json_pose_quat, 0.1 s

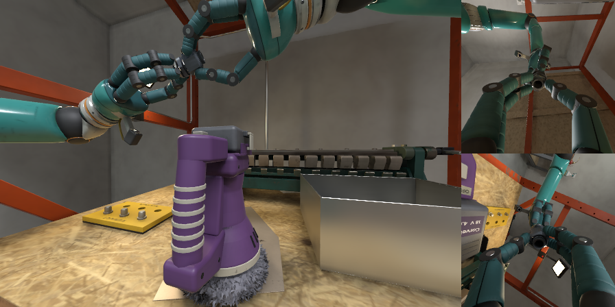R 449 56 1251, 20 92 -33, -35 38 85, 20, tips 0 -20 145, 12 15 146, -12 19 146. L 459 99 1235, -21 -92 34, 98 -19 8, 18, tips 0 19 145, 12 -16 146, -12 -17 146. Base. Camera 198 1 1105, 100 1 -1, 1 -100 0
{"right": {"position": [0.449, 0.056, 1.251], "rotation": [0.186, -0.091, 0.811, 0.547], "gripper": 0.020, "thumb": [0.000, -0.020, 0.145], "index": [0.012, 0.015, 0.146], "middle": [-0.012, 0.019, 0.146]}, "left": {"position": [0.459, 0.099, 1.235], "rotation": [0.536, 0.464, 0.341, -0.618], "gripper": 0.018, "thumb": [0.000, 0.019, 0.145], "index": [0.012, -0.016, 0.146], "middle": [-0.012, -0.017, 0.146]}, "base": [0.000, 0.000, 0.000]}

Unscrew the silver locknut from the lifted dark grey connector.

{"right": {"position": [0.449, 0.058, 1.251], "rotation": [0.315, -0.292, 0.759, 0.489], "gripper": 0.005, "thumb": [0.000, 0.006, 0.133], "index": [0.012, 0.000, 0.140], "middle": [-0.012, -0.006, 0.136]}, "left": {"position": [0.459, 0.097, 1.234], "rotation": [0.369, 0.366, 0.443, -0.731], "gripper": 0.003, "thumb": [0.000, 0.014, 0.144], "index": [0.012, -0.014, 0.145], "middle": [-0.012, -0.014, 0.145]}}
